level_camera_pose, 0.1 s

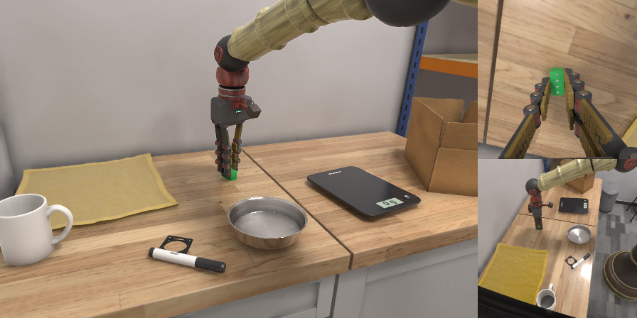R -17 355 835, -2 100 5, -75 1 -66, 19. Camera 390, 1 37 93, 100 -2 0
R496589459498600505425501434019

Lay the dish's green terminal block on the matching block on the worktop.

R496589459498600504425501434040
